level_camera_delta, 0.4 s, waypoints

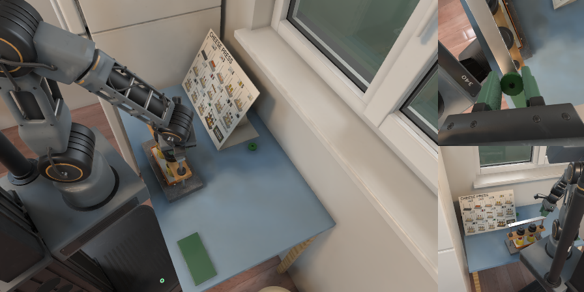R -99 689 496, -9 94 33, 97 0 25, 33. Base. Camera 965, 2 81 59, 100 -3 0

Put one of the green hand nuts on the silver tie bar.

R500511500501500499467 B500500500
